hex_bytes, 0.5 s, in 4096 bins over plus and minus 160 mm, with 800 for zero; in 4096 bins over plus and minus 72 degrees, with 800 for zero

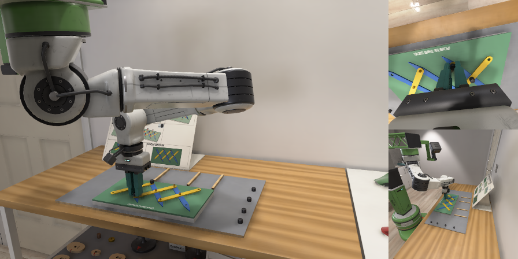R -196 411 866, 0 100 0, -93 0 37, 13. Base. Camera 461, -1 25 97, 100 4 0

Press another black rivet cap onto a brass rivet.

800802836800800800FFC800800800
